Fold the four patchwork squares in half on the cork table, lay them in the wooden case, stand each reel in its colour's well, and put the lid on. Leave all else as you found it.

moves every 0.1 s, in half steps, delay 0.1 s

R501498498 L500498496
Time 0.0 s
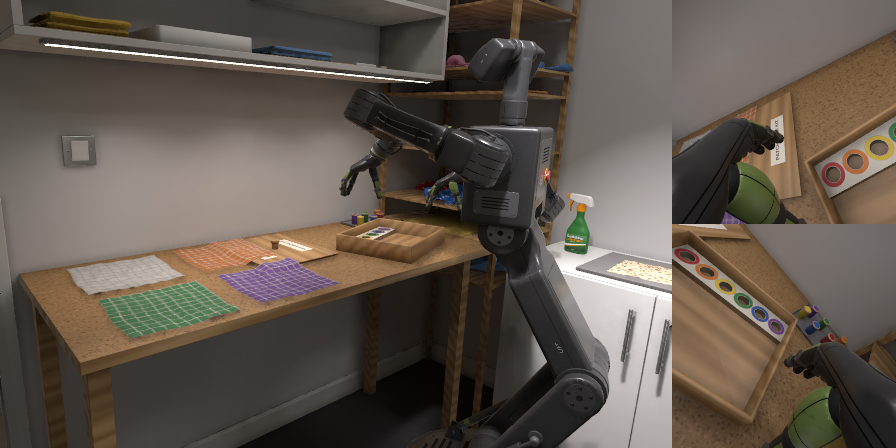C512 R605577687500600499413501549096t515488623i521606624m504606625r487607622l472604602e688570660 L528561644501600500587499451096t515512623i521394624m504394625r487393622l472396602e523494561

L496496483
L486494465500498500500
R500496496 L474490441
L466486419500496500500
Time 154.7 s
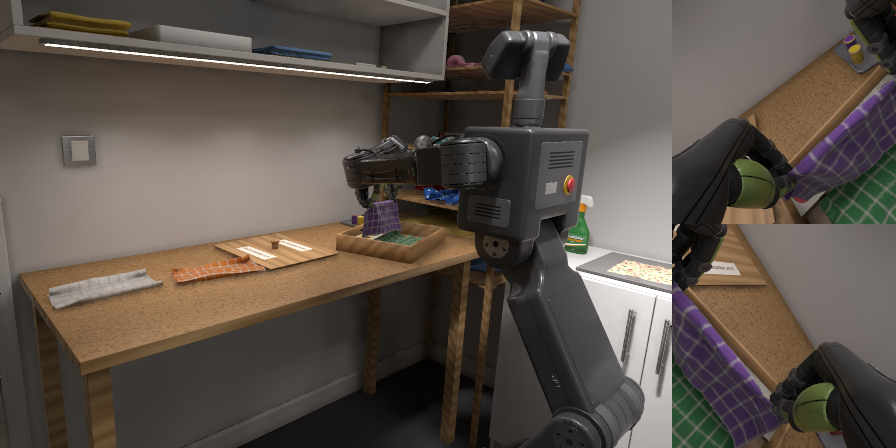C512 R558571694500600500404500528000t513545624i521551626m502549625r487547622l472548610e637552646 L535572654500600500572500430000t513456624i517443626m504448625r487452622l472450610e523532565

hold
R499496494 L499496494
hold
hold
hold
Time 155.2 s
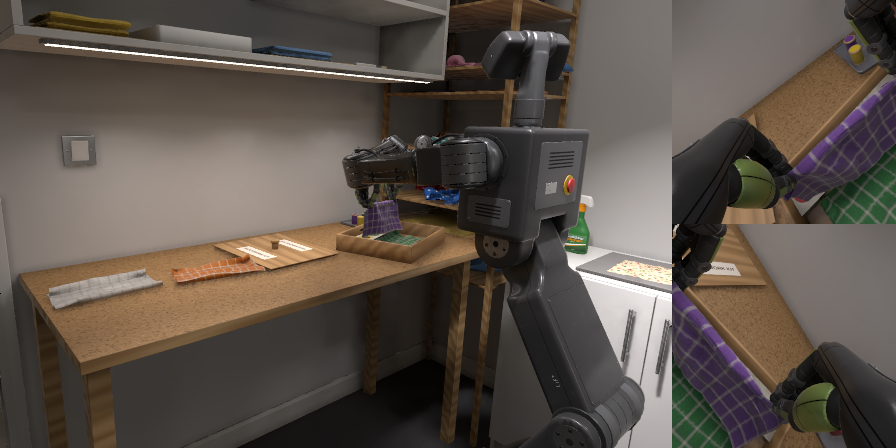C512 R558571694500600500404500528000t513545624i521551626m502549625r487547622l472548610e637552646 L535571653500600500571500430000t513456624i517443626m504448625r487452622l472450610e522532565

hold
R498502499503500507500 L498504499502498504500
R497508501507500511500 L497512501505498510500e503502502
R500514500509500515500 L500518500509500515500e499506497
R504518498509500515500 L502518497511500516500
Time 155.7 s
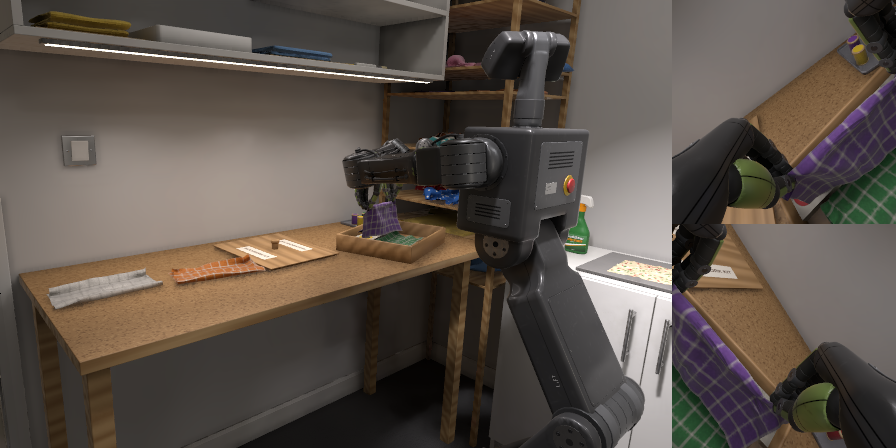C512 R558573694494600504404493528000t513544624i521551626m502549625r487547622l472548610e639554646 L534574654494600503572506431000t513456624i517443626m504448625r487452622l472450610e523532565

R513516491507500511500 L511516490507500511500
R520512487 L521512485
R524510484501500503500i498478490 L525510483501500503500
R525510483 L525510483
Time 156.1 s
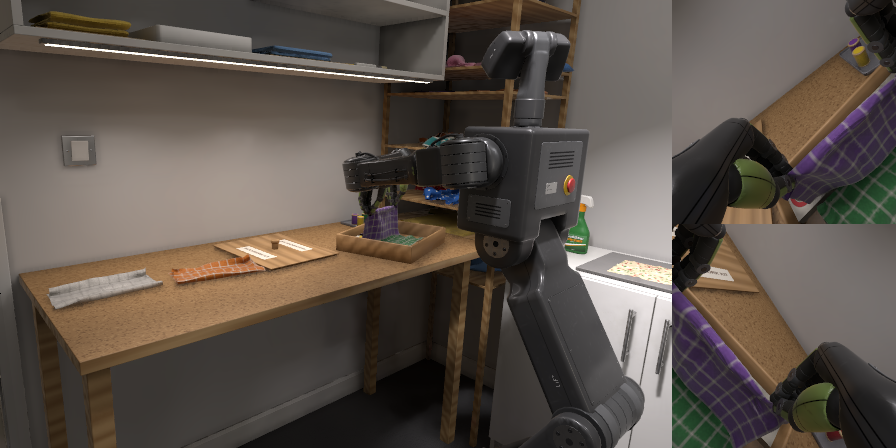C512 R560577693487599507405486527000t513544624i521551626m502549625r487547622l472548610e645560644 L537577653488599507571514431000t513456624i517443626m504448625r487452622l472450610e522535564

R527508484502500501500 L524510484502500501500
R524508484 L524510484
R524508484502500501500 L525508483501500503500
R524508484 L522508483
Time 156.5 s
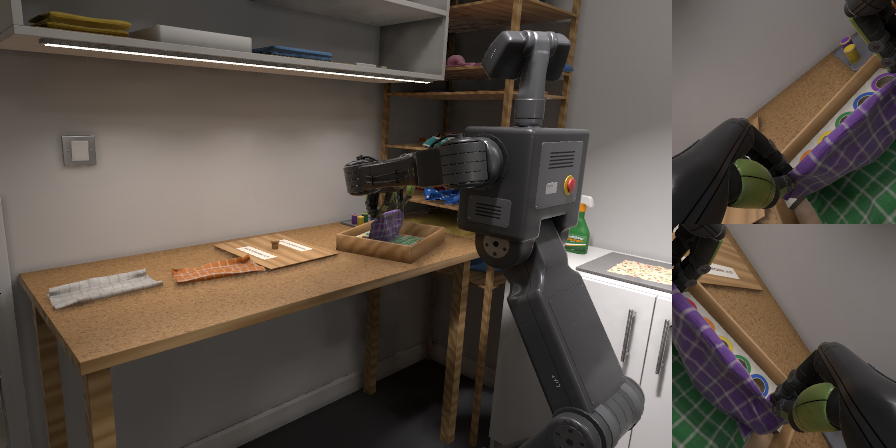C512 R566579690486599508405484527000t513544624i521550626m502549625r487547622l472548610e652564642 L543580650486599508571516431000t513456624i517443626m504448625r487452622l472450610e523537564

R519506486499500502500 L519506486
R514502490 L514504490
hold
R500500496
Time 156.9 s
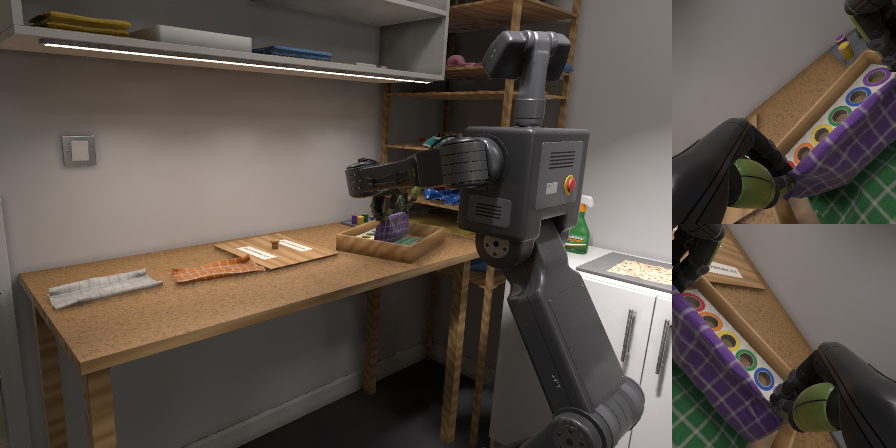C512 R570581688485599508405483527000t514544624i521550626m502549625r487547622l472548610e657566640 L546581648486599508571516431000t513456624i517443626m504448625r487452622l472450610e524539564

hold
hold
L500496496502500501500
hold
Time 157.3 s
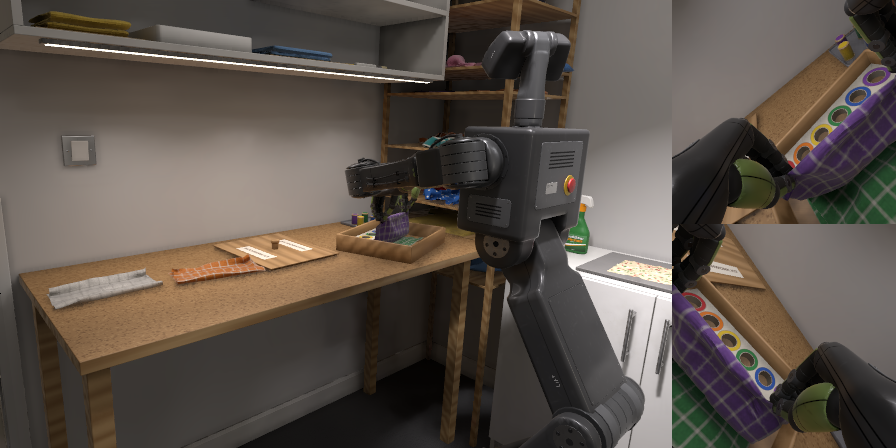C512 R569581688485599508405483527000t514544624i521550626m502549625r487547622l472548610e657566640 L546581648486599508571516431000t513456624i517443626m504448625r487452622l472450610e524539564

L499498497
hold
hold
hold
R505500496 L504502493
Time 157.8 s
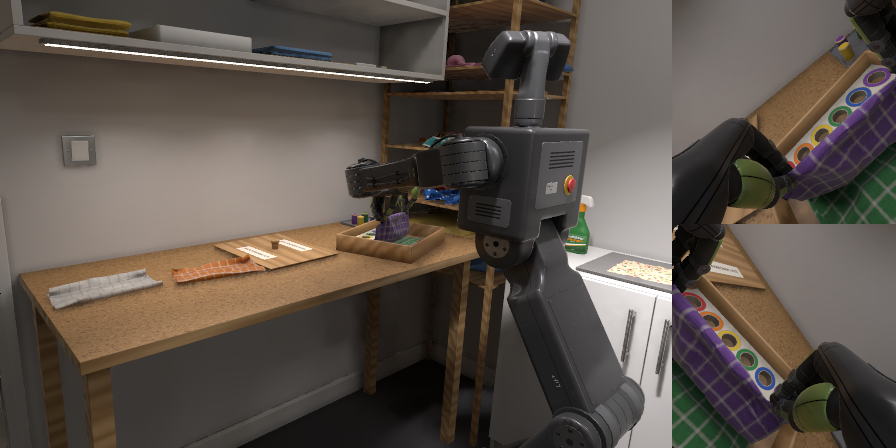C512 R570581688485599508405483527000t514544624i521550626m502549625r487547622l472548610e657566640 L546581648485599509571517431000t513456624i517443626m504448625r487452622l472450610e524539564

R510506492501500498500 L510508492499500497500
R514512490499500497500 L514512490498500496500e503502502
R516514489498500496500 L517514487498500496500
R517514487499500494500 L517516487498500496500
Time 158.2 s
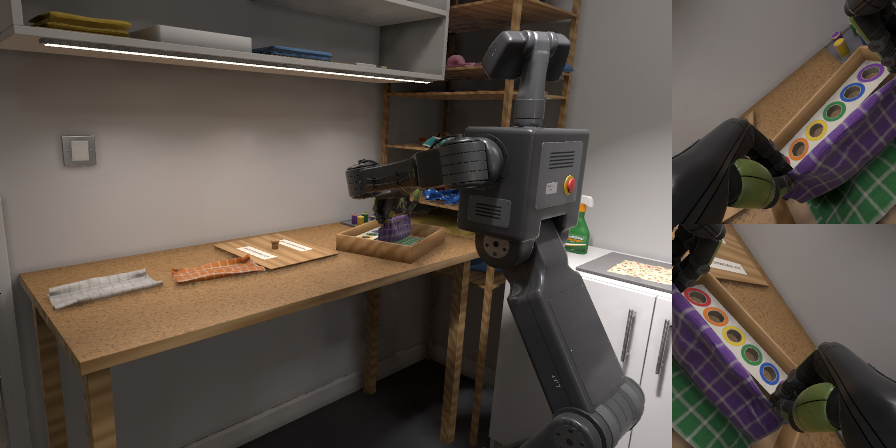C512 R572583686487599507405485527000t513544624i521550626m502549625r487547622l472548610e659567639 L549584646487599508571515431000t513456624i517443626m504448625r487452622l472450610e524539564

R517516487499500494500 L517518487499500494500
R517516487498500496500 L516518486499500494500
R517516487498500496500 L515516488498500496500
R517518487499500494500 L515518488498500496500
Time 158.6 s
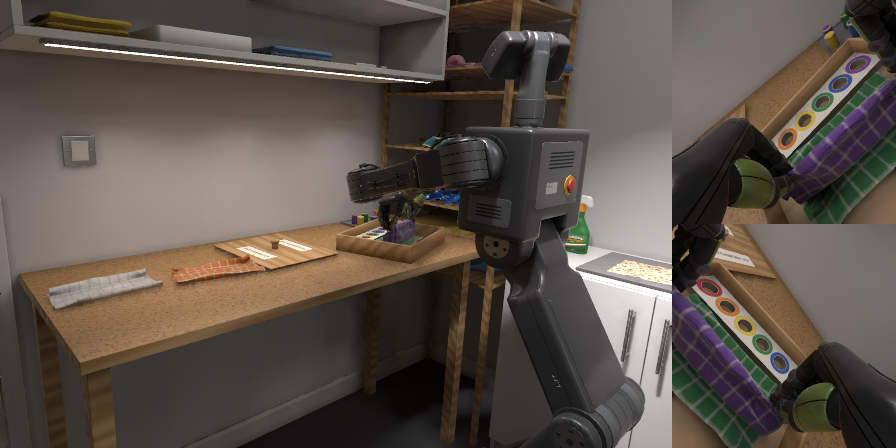C512 R576587684490599506405489528000t513544624i521550626m502549625r487547622l472548610e663568638 L553588644491599506571511431000t513456624i517443626m504448625r487452622l472450610e525542564

R516518489499500494500 L517518487498500496500
R516518489496500495500 L515518488498500496500
R515518488496500495500 L515518488498500496500
R515520488498500496500 L515520488498500496500
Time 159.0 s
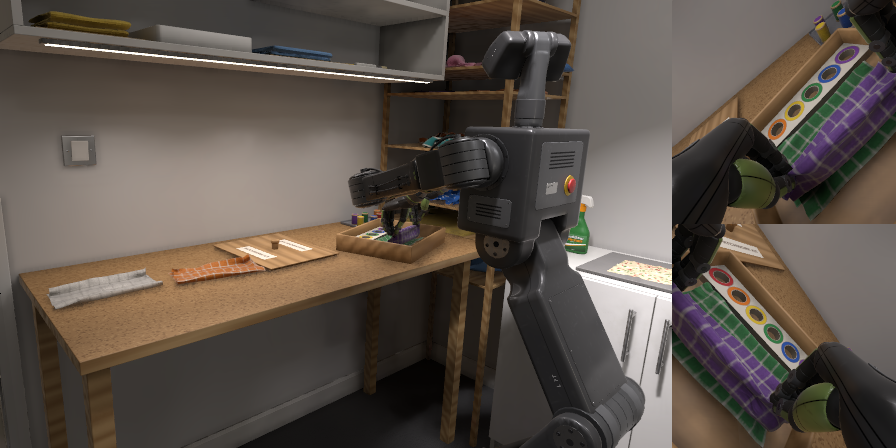C512 R580592682494600504404493528000t513544624i521550626m502549625r487547622l472548610e666569637 L556593642493600504572508431000t513456624i517443626m504448625r487452622l472450610e526545564

R516520489498500496500 L514520490498500496500
R515518491498500496500 L514520490499500494500
R514518490498500496500 L514520490499500494500
R514520490499500494500 L514520490498500496500
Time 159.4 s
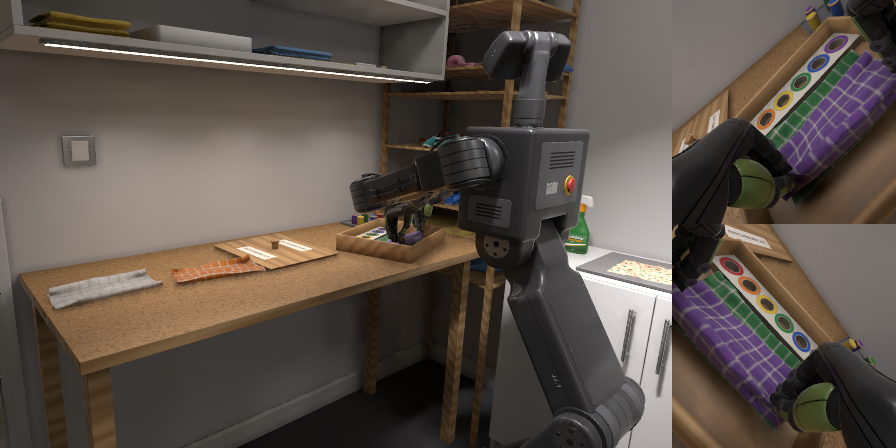C512 R583597680497600502404496528000t513544624i521550626m502549625r487547622l472548610e669570636 L560598640497600502572504430000t513456624i517443626m504448625r487452622l472450610e527548563

R514520490 L514518490498500496500e506506502
R511514490499500497500 L511514490
R507508493499500497500 L507508493
L505504496498500499500
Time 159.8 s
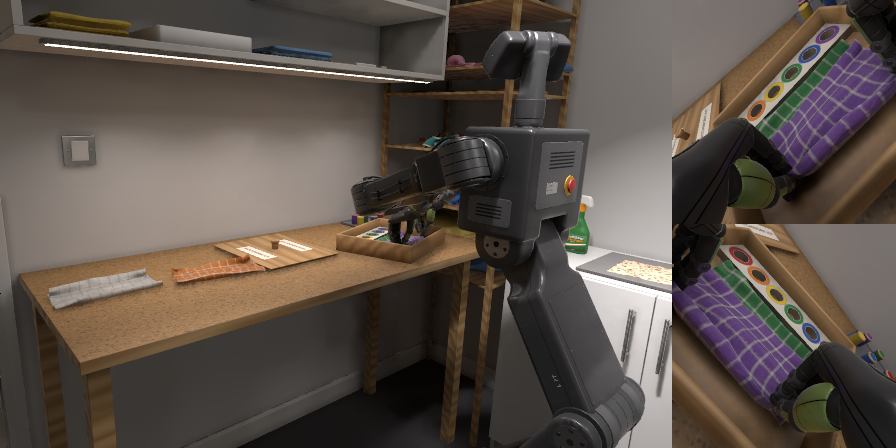C512 R586601679499600501404499528000t513544624i521550626m502549625r487547622l472548610e671571634 L562602639499600501572501430000t513456624i517443626m504448626r487452622l472450610e528550563

hold
hold
hold
R499496497t505529484i498481491m503492495r500502500l500502500 L498496496t506471484i503519492m501508495r500499500l500499500
R498494499t503513493i499494496m502500498r500508500l499507500 L497494498t504487493i503509496m501500498r500493500l500495500
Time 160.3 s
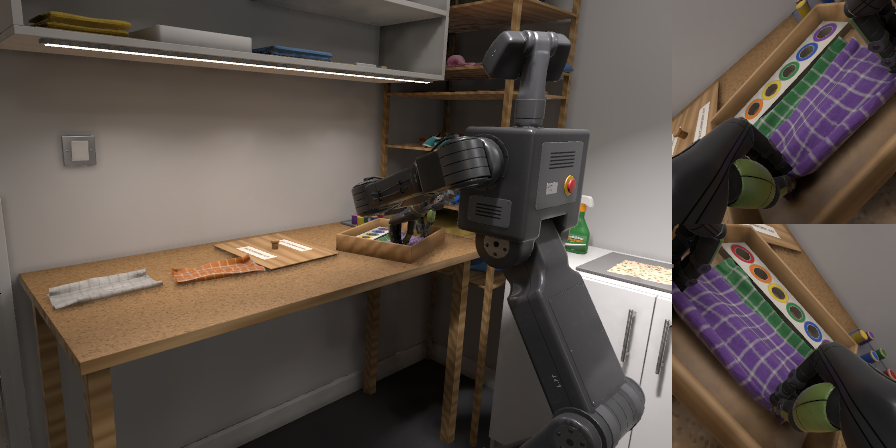C512 R586602679500600501404500528000t513544624i521550626m502549625r487547622l472548610e671571634 L563602639500600500572500430000t513456624i517443626m504448626r487452622l472450610e529551563

R498494499t502492500i500508500m501510500r499514500l499513500 L497494498t502507499i502497499m500492499r500491500l500488500
R498494499497500501500t501485501i500512500m501511500r500511500l500513500 L497494498t499514501i500493500m500489500r500487500
R497494498t502483502i500513500m501513500r501508500 L497494498t500516501i500492500m500489500r500489500l500492500
R497492498i500508500m501508500r501506500l501507500 L497494498501500498500m500494501l500493500
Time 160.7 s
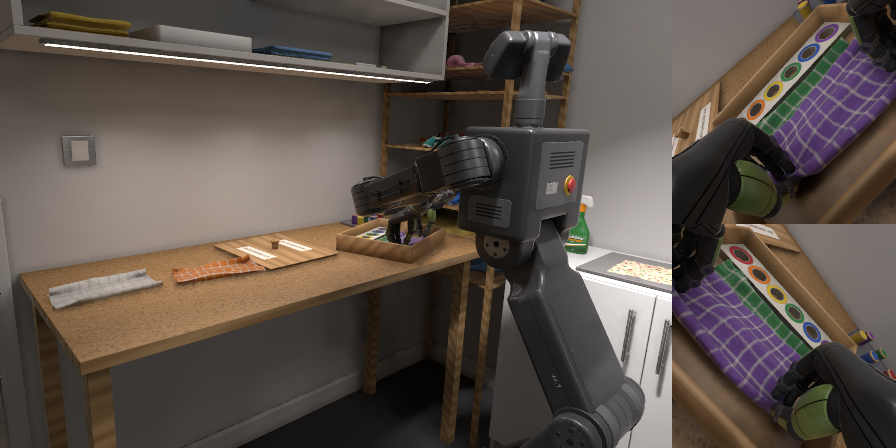C512 R586601679500600500404500528008t515536624i521559626m504559625r487559622l471561610e671571634 L562601639500600500572500430009t515464624i520439625m504439625r487441622l472439610e528550563

Rt500496500i500503500m500503500 Lt500504500i500498500
Ri500499500 L500496496m500501500
Rt500501500 Lm500501500
Rt500501500 Lt500499500
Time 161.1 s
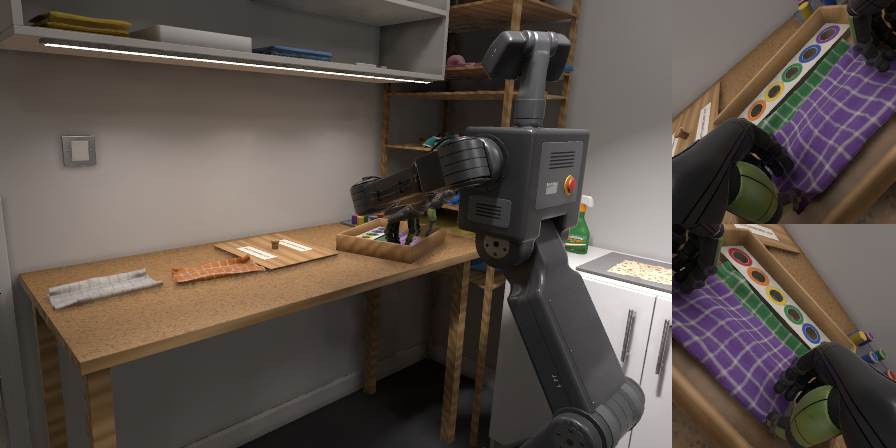C512 R585600679500600499404500528020t515529624i521564626m504564625r488564622l472566610e670571635 L562601639500600501572500430020t515471624i521436625m504436625r487436622l472434610e528550563

R501496498t500495500i500506500m500506500r500506500l500506500 L499496497t500505500i500494500m500494500r500494500l500494500
R499486497 L499488497
R499474497t500495500 L499476497
R497462498r500502500 L497462501499502502500
R493456500503498499500 L492456502
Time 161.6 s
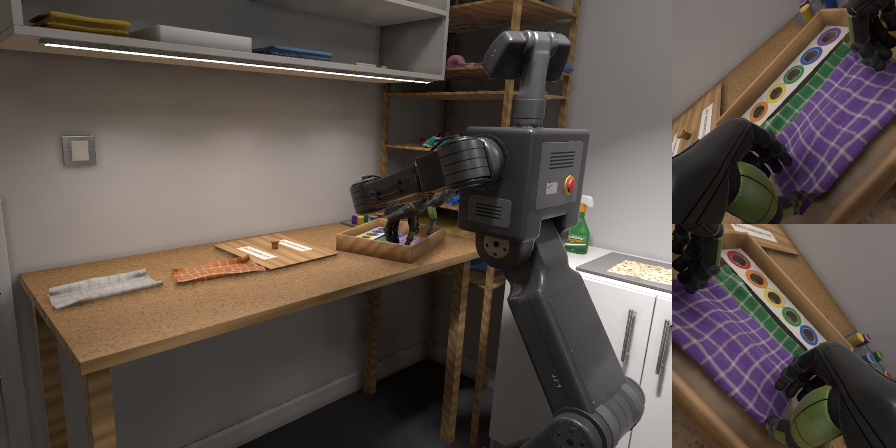C512 R585598679500600500404500528030t515525624i521569626m504569625r488570622l472572610e670570635 L562599639500600501572500430030t515475624i521430625m504431625r487431622l472428610e528549563

R483456504 L483456504
R474460507 L474462507
R466466509 L466466509e487476499
R463470510 L463470510e487474499
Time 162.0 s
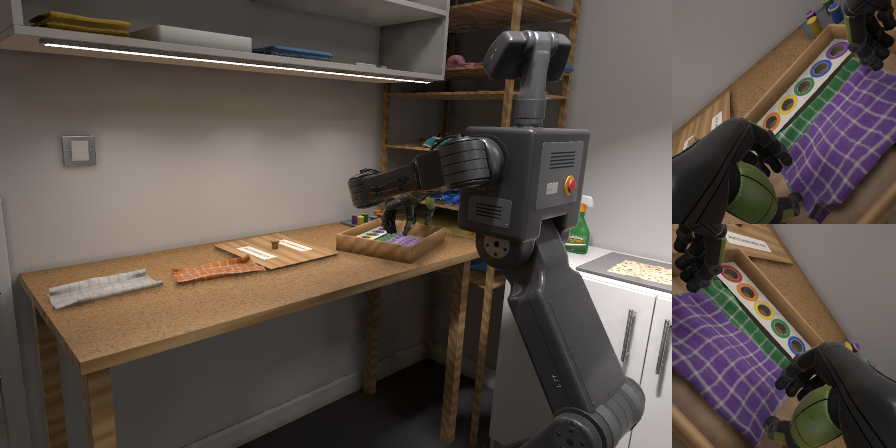C512 R582589681500600501404500527031t515524624i521570626m504570625r488570622l472572610e666567639 L558590640500600500571500430031t515476624i521430625m504430625r487430622l472428610e526545564

R463472510 L462470511
R463472510 L465472511
R463472510 L463472510
R464472508 L466472509
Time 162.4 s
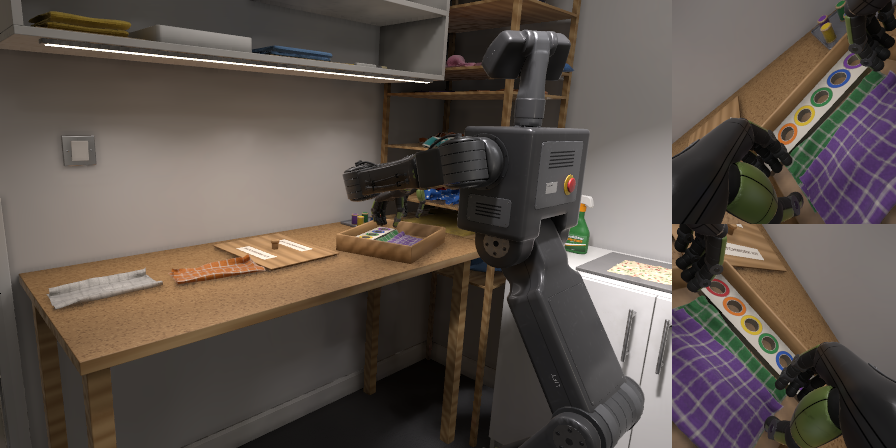C512 R574583683500600500404500527031t515524624i521570626m504570625r488570622l472572610e656564642 L550584643500600500571500430031t515476624i521430625m504430625r487430622l472428610e523540563

R472478506 L471478508
R481484504 L481484504
R490490501500500500500 L490490501
hold
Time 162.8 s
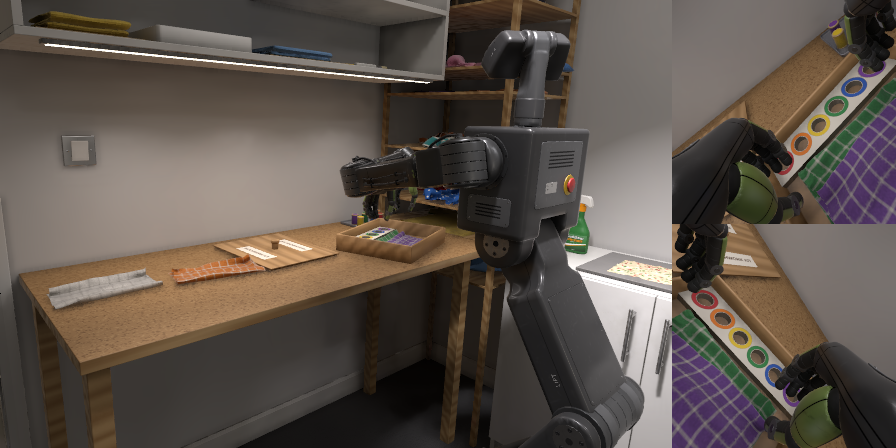C512 R567579686500600501404500527031t515524624i521570626m504570625r488570622l472572610e649561644 L544580646500600500571500430031t515476624i521430625m504430625r487430622l472428610e521537562

hold
hold
B500502500
B500507500
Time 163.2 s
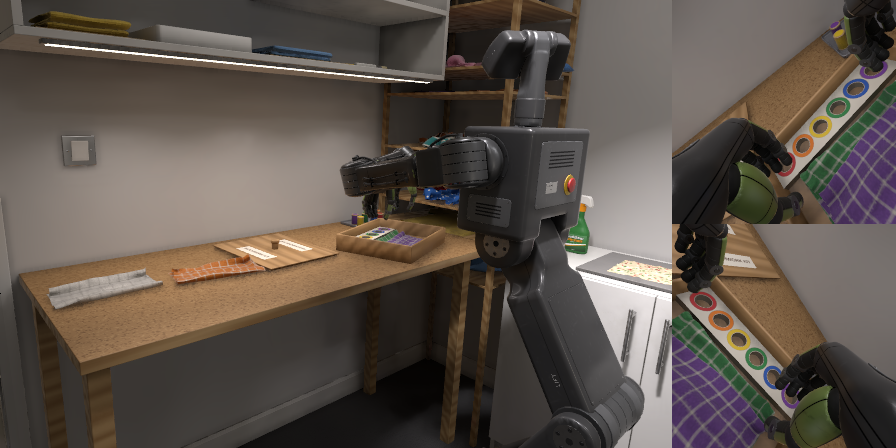C512 R567579686500600500404500527031t515524624i521570626m504570625r488570622l472572610e649560644 L544579646500600500571500430031t515476624i521430625m504430625r487430622l472428610e521537562

B500515500
B500524500
B500532500
R495496492 B500539500
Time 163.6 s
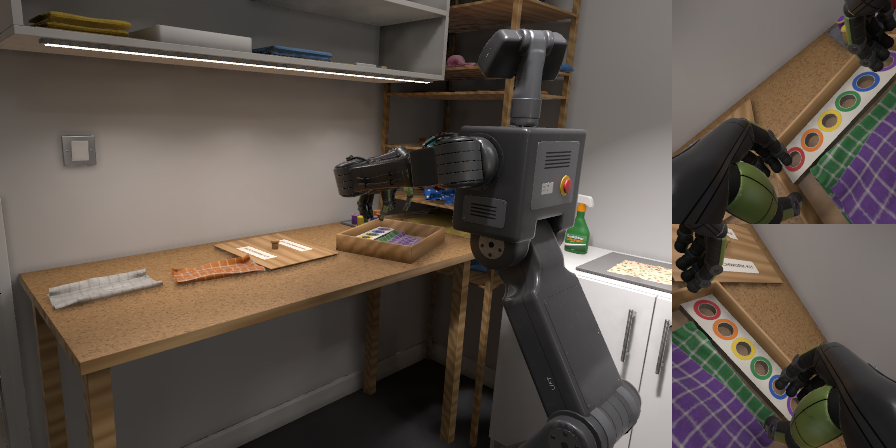C512 R562579681500600500404500527031t515524624i521570626m504570625r488570622l472572610e644560640 L538579641499600500571500430031t515476624i521430625m504430625r487430622l472428610e516537558

B500546500
B500551500
B500557500
B500560500
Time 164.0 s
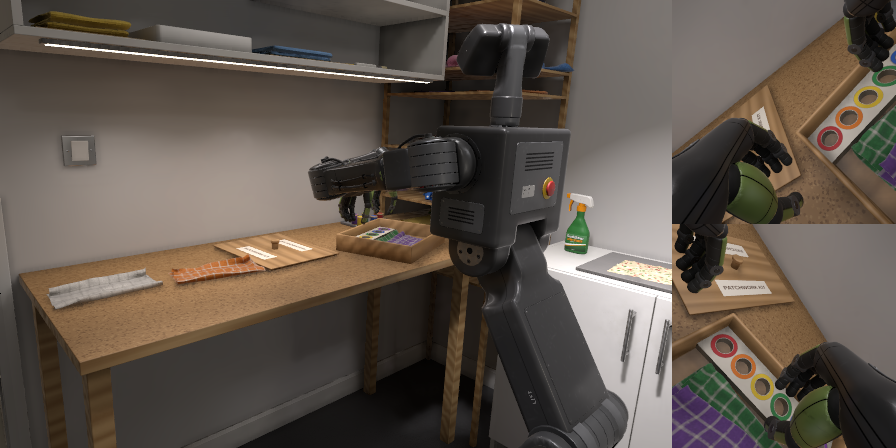C512 R545579667500600500404500527031t515524624i521570626m504570625r488570622l472572610e629560627 L522579627500600500571500430031t515476624i521430625m504430625r487430622l472428610e501537545

B500563500
B500566500
B500568499
B500569500
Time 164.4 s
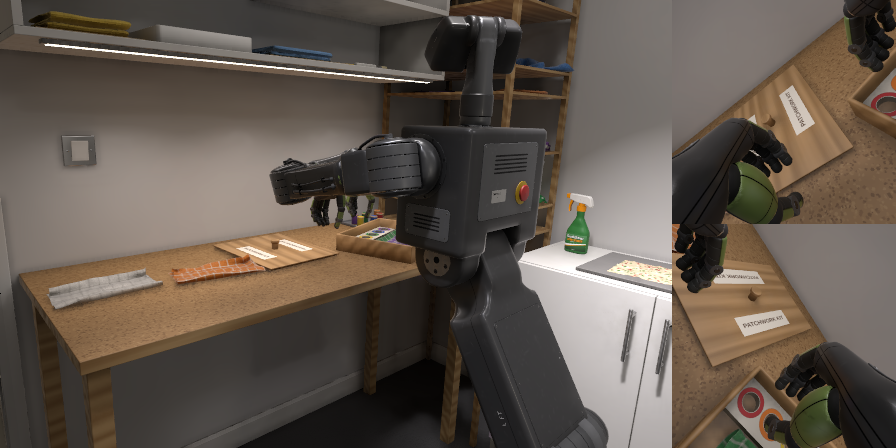C512 R524579648500600500404500527031t515524624i521570626m504570625r488570622l472572610e608560608 L500579608500600500571500430031t515476624i521430625m504430625r487430622l472428610e480537527

B500569500
B500567500
B500565500
B500561500
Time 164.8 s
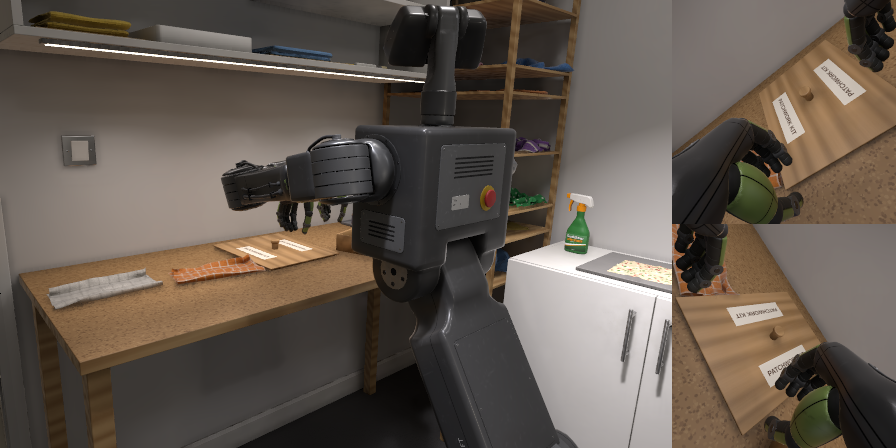C512 R501579628500600501404500527031t515524624i521570626m504570625r488570622l472572610e586560588 L477579588500600500571500430031t515476624i521430625m504430625r487430622l472428610e458537507

B500557500
B500551500
B499545500
B500539499
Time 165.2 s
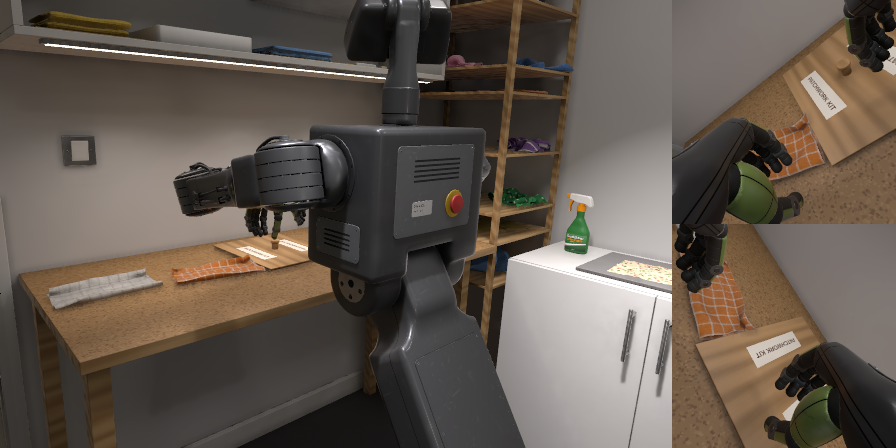C512 R482579612500600501404500527031t515524624i521570626m504570625r488570622l472572610e566560572 L459579572500600500571500430031t515476624i521430625m504430625r487430622l472428610e438537490

B500533500
B500525500
B500517500
B500509500
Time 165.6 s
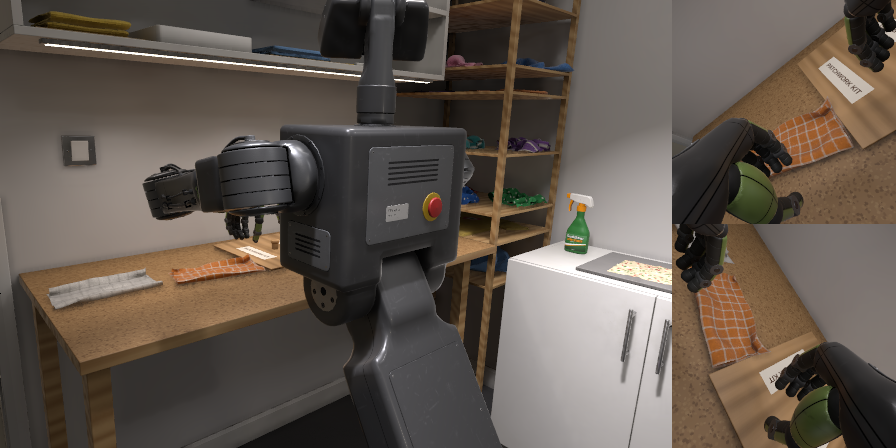C512 R472579603500600501404500528031t515524624i521570626m504570625r488570622l472572610e555560562 L449579563500600500571500430031t515476624i521430625m504430625r487430622l472428610e427537480

hold
hold
hold
hold
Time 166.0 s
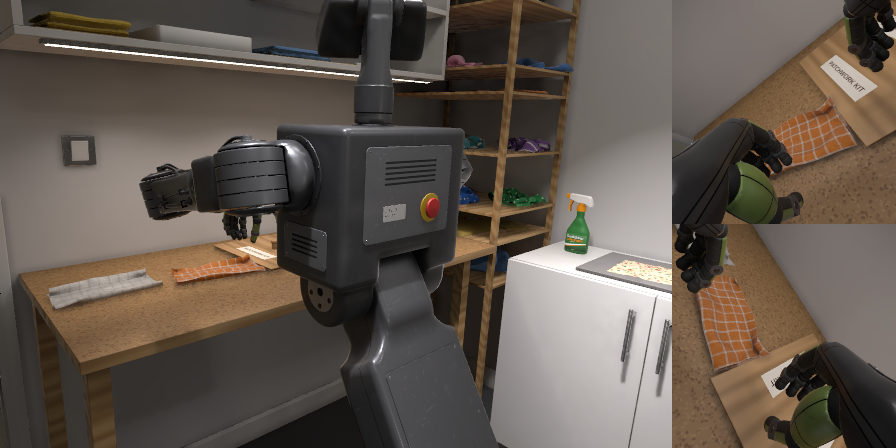C512 R472579603500600500404500527031t515524624i521570626m504570625r488570622l472572610e554560560 L448579563500600500571500430031t515476624i521430625m504430625r487430622l472428610e426537479

hold
hold
R489502488500506500500 L483504494500506500500
R478510482500512500500 L464510494500512500500
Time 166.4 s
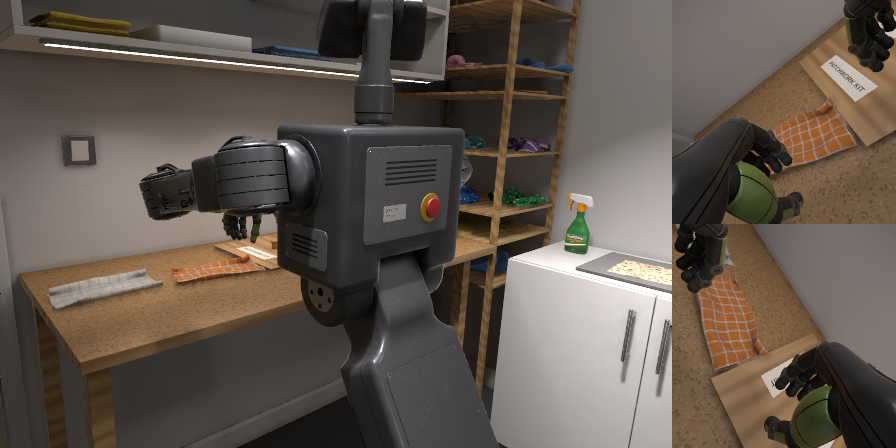C512 R472579602500600500404500528031t515524624i521570626m504570625r488570622l472572610e554560560 L448579562500600500571500429031t515476624i521430625m504430625r487430622l472428610e425537479

R465516473500518500500 L443516493500518500500
R458520466500522500500 L430520491500522500500
R454520464500524500500 L424522490501522498500
R454522464500524500500 L425522488503524499500
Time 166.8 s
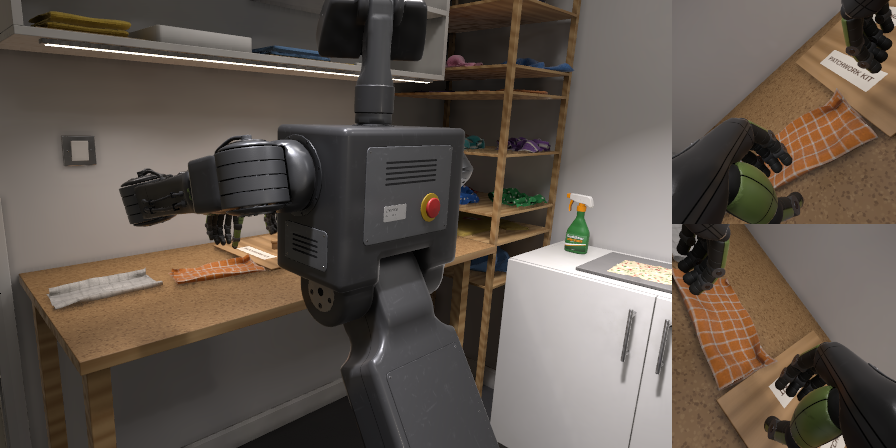C512 R464583597500600500409500542031t515524624i521570626m504570625r488570622l472572610e550563558 L435584561500600499560500420031t515476624i521430625m504430625r487430622l472428610e419539472

R454522464502524501500 L426522489502524501500
R456522465502524501500 L425520491502524501500e475498468
R456522465500524500500 L425520491500522500500
R458520466500524500500 L426520489500522500500
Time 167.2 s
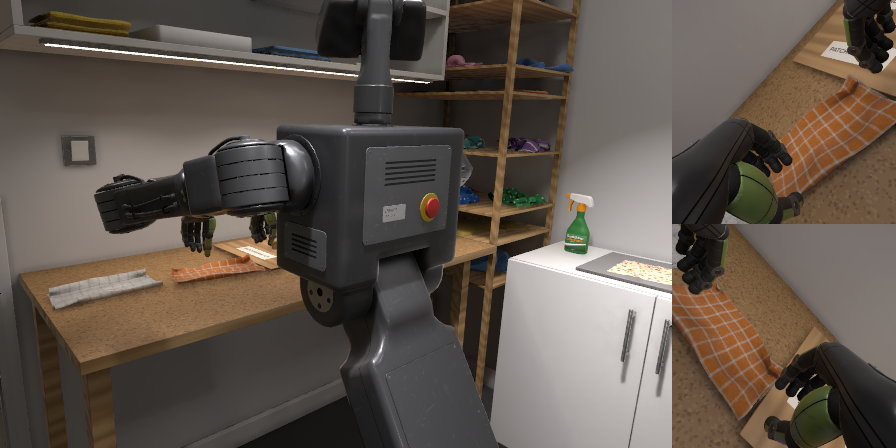C512 R453589589500600500418500558031t515524624i521570626m504570625r488570622l472572610e542568554 L418589560500600500544500410031t515476624i521430625m504430625r487430622l472428610e412540463

R466516471500518500500 L443516490502518501500
R477510481500512500500 L462510493502512501500
R490504489 L483504497
L498500499500502500500
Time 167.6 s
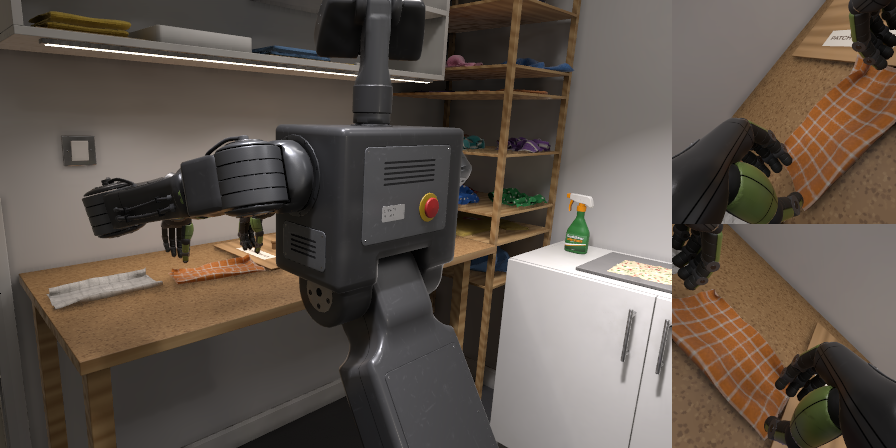C512 R446592584500600500426500568031t515524624i521570626m504570625r488570622l472572610e535570549 L406593558500600500533500406031t515476624i521430625m504430625r487430622l472428610e409541458

hold
hold
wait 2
R502498501
L503498499
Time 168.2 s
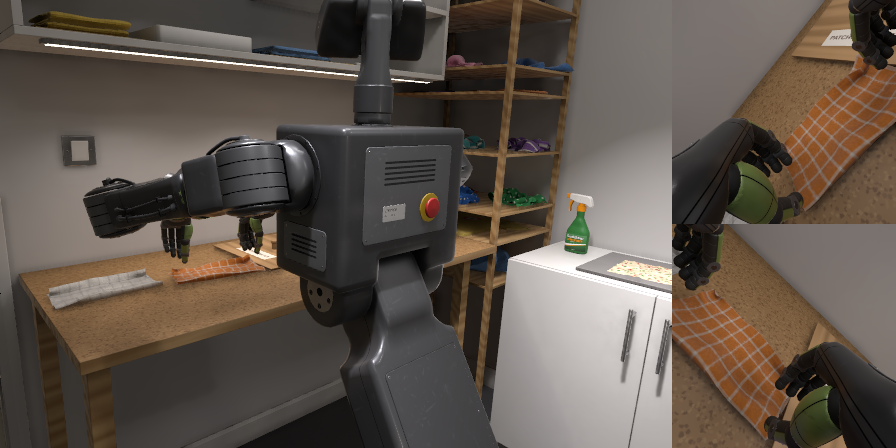C512 R446592584500600500426500567031t515524624i521570626m504570625r488570622l472572610e534570549 L407593558500600500533500406031t515476624i521430625m504430625r487430622l472428610e410541458

R503498499
R503498499
hold
R501498498
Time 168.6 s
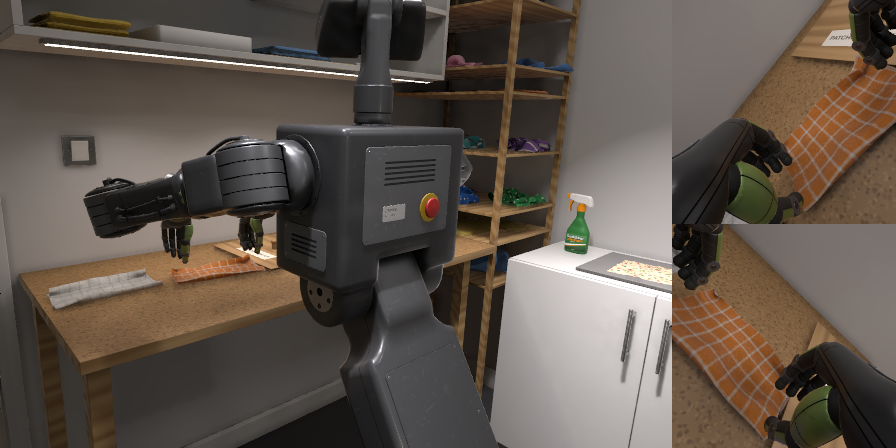C512 R447592585500600500426500567031t515524624i521570626m504570625r488570622l472572610e534570549 L407593559500600500533500406031t515476624i521430625m504430625r487430622l472428610e410541458

R502502497500502500500 L501502498
R502512497 L504510498
R503522495500502500500 L504522498
R504532493 L504530498500502500500
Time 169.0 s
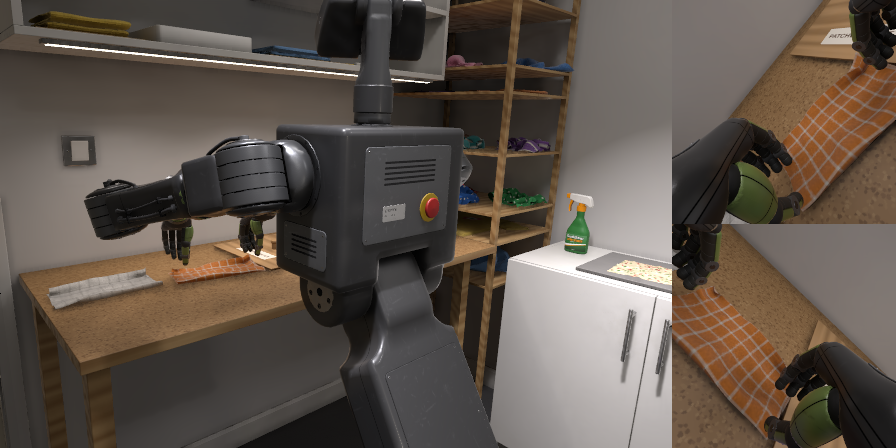C512 R447595585500600500427500568031t515524624i521570626m504570625r488570622l472572610e535570549 L407595559500600500533500406031t515476624i521430625m504430625r487430622l472428610e410542459

R503536495499502502500 L502536497
R502538497 L502538497
R502532497 L501532498
R502524497 L501524498
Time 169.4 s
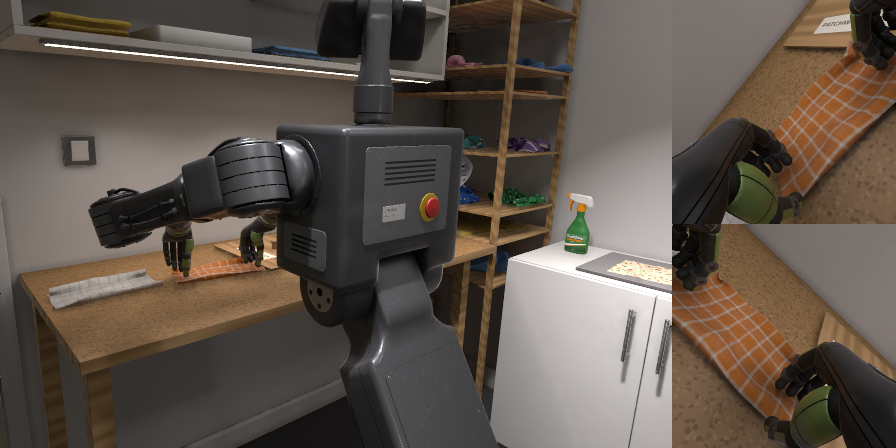C512 R447603584500600500428500569031t515524624i521570626m504570625r488570622l472572610e536574547 L407603558500600500532500405031t515476624i521430625m504430625r487430622l472428610e411546459

R501512498 L502512497
R501502498 L502504497
hold
hold
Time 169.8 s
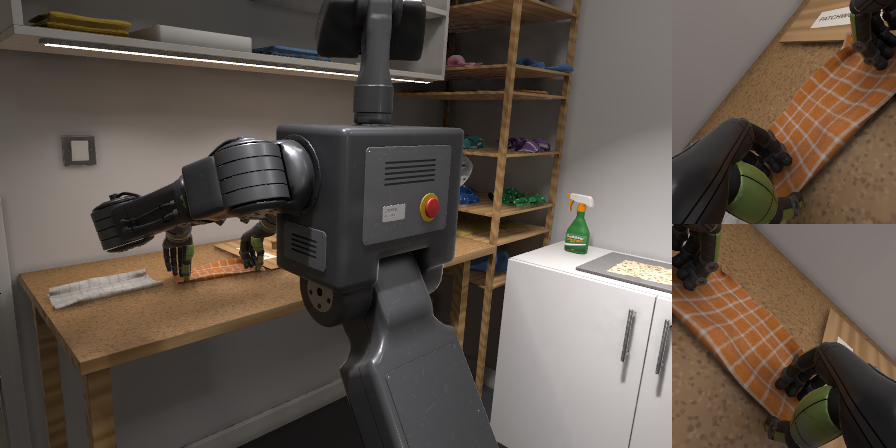C512 R447606584500600500428500569031t515524624i521570626m504570625r488570622l472572610e537575546 L407606558500600500532500405031t515476624i521430625m504430625r487430622l472428610e412548459

hold
R501500498 L503498499
R501502498 L503502499
R501504498 L501504498
R501504498 L502504497
R501506498 L502504497
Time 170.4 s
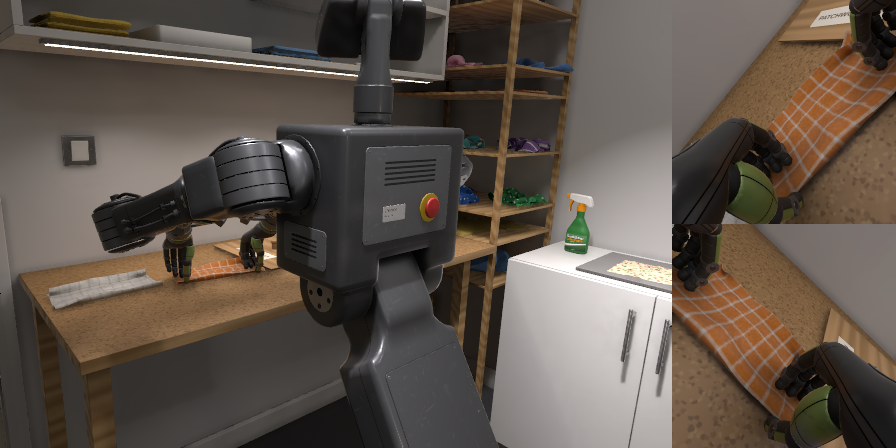C512 R447606584500600500428500569031t515524624i521570626m504570625r488570622l472572610e537575545 L407607558500600500532500405031t515476624i521430625m504430625r487430622l472428610e412548459

R502506497 L501506498
R502504497 L501504498
R503506499 L501504498
R503508499 L499506497
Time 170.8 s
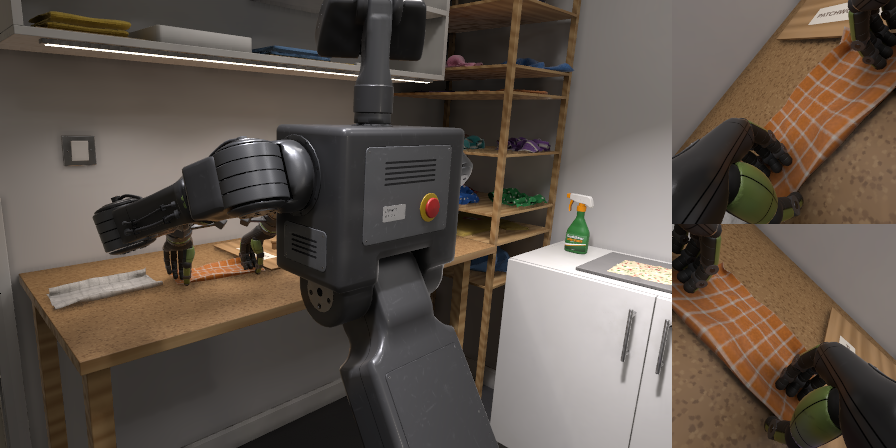C512 R447607584499600500428499569031t515524624i521570626m504570625r488570622l472572610e537575545 L407608558500600500532500405031t515476624i521430625m504430625r487430622l472428610e413549459

L501508498
Li501500500
hold
Lt500501501
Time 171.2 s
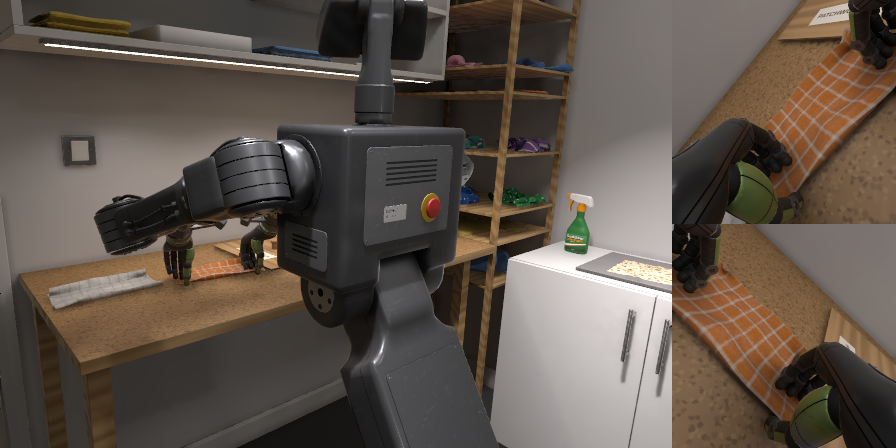C512 R447607584499600500428499569031t515524624i521570625m504570625r488570622l472572610e537575545 L407608558500600501532500405030t515476624i521430625m504431625r487430622l472428610e413549459

Rt500499500 Li500500501m500499501
Ri500501500
hold
Li500499500m500498500
Rt500505500i500496500m500496500r500495500l500495500 Lt500494500i500506500m500505500r500505500l500505500
L500508496
Rm500496500r500495500l500495500 Lt500493500r500505500l501505500
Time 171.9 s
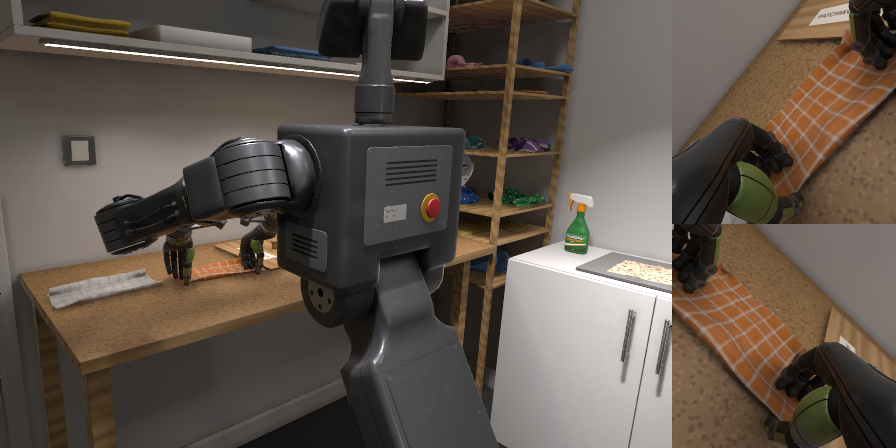C512 R447607584499600500428499569030t515524624i521569625m504568625r488568622l472570610e537575545 L407608559500600500532500405029t515476625i521432626m504432626r487432622l472430610e413549460

Rt500506500i500495500m500496500r500495500l500494499 Lt500492499i500508499m500506499r500505500l501506500
Rt500506500i500495500m500496501r500495500l500494500 L499506497t500492499i500507499m500505500r500505500l500506500
Rt500507500i500494500m500496501r500495500l501494500 Lt500492499i500507500m500505500r500505500l500506500
R503508499t500508499i500494500m500495500r500495500l501495500 Li500505500m500504500r500505500l500506500
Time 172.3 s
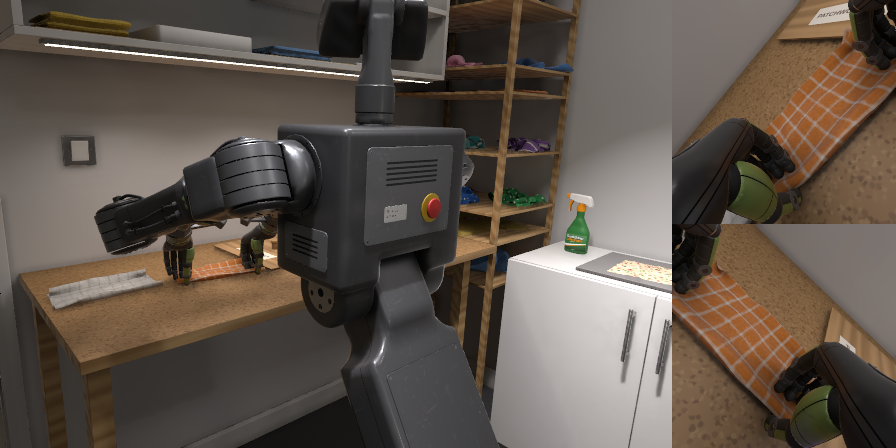C512 R447607584499600500428500569024t515525625i521564626m504563626r488562622l472563609e537575545 L407608558500600500532500405017t515471625i521440625m504439625r487439622l472437610e413549459

Rt500510499i500494500m500494500r500495500l500494500 L501506498t500493499i500506500m500505500r500505500l500506500
R503506499t500510499i500494500m500494500r500495500l500494500 Lt500495500i500507500m500505500r500505500l500506500
Rt500511499i500493500m500494500r500495500l500495500 L500508496t500496500i500507499m500505500r500505500l500506499
Rt500508499i500493499m500494499r500495500l500494500 Lt500495500i500508498m500506500r500506500l500506499
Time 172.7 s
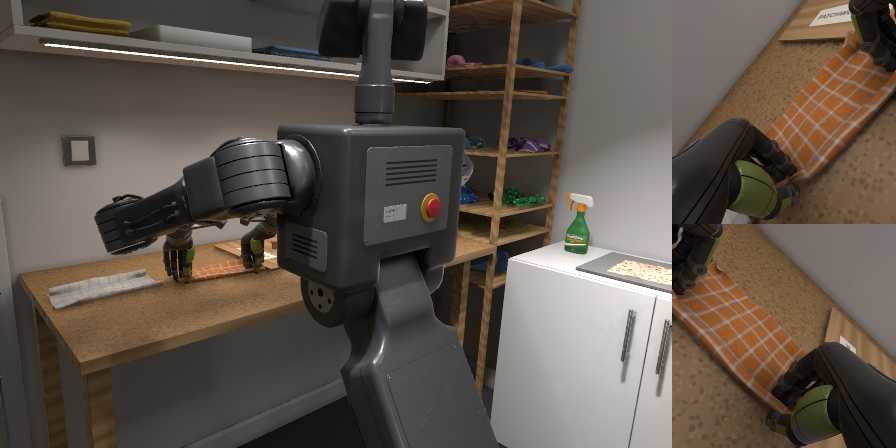C512 R447607584499600500428500569010t515532625i521558626m504557626r488556622l472556610e537575545 L407608559500600501532501405005t515465625i521445627m504444626r487444622l472444610e413549460

Rt500507499i500493499m500494499r500494500l500494500 Lt500494500i500507498m500506500r500506500l500506500
Rt500506500i500493499m500494500r500494500 Lt500493500m500505500r501506500
R504506498t500506500i500494499m500495500r500495500
R504508498t500506500i500499500m500495500 L500508493t501483494i499509496m500506497
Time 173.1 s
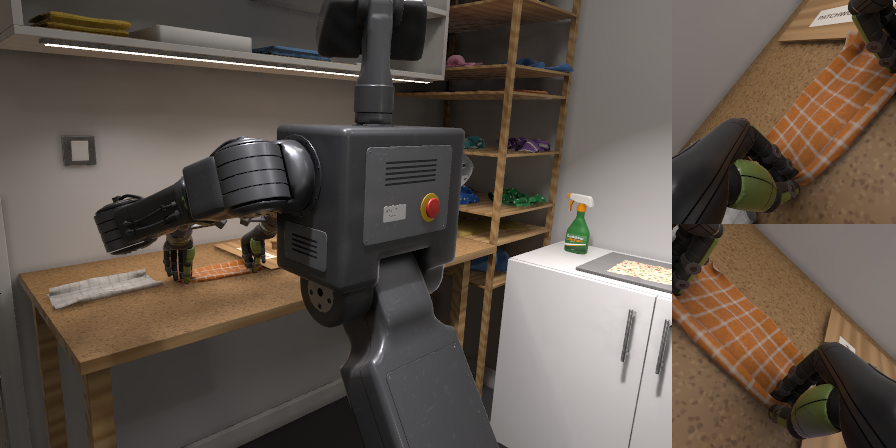C512 R447607584499600500428499569000t515537625i521552626m504551626r488549622l472550610e537575545 L407608559500600501532501405000t515463626i522449626m504448626r487451622l472450610e413549459

Rt500507499i499497499m500498499 Lt503470487i498516493m501510495
Rt501518493i498489496m501495497 Lt504461479i497522489m501512493
Rt503531486i498481492m501491495
Rt504539479i498476489m501488494 Lm501511494
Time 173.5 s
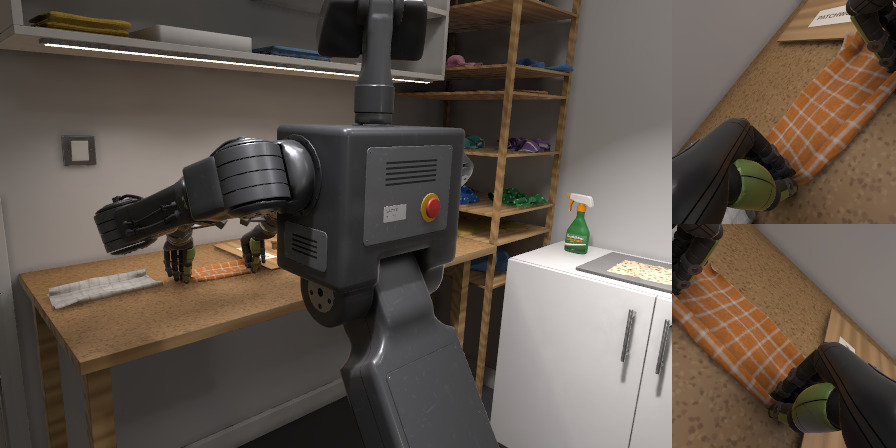C512 R447607584499600500428499569000t516539626i521553626m504551626r488547622l472549610e537575545 L408608559500600501532501405000t514460625i519448626m503449625r488453622l472451610e413549459

Rt504538480 Lm502510495
hold
hold
hold
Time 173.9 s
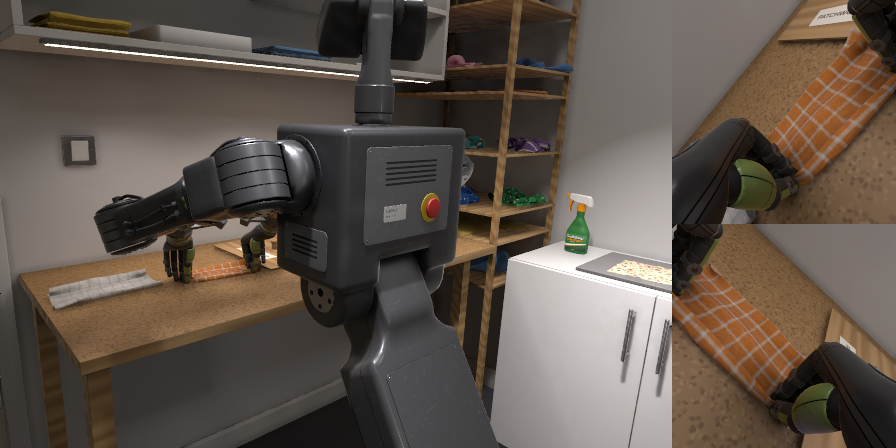C512 R447607584499600500428499569000t516540625i521552626m502547625r488547622l472549610e537575545 L407608559500600501532501405000t516460625i521448626m505451625r488453622l472451610e413549459

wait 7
L500508496
hold
hold
R503498499 L499494497
R502484501501500498500 L498480499
R500466504501500498500 L494462501
R500454504501500498500t504537480 L496448502499500502500
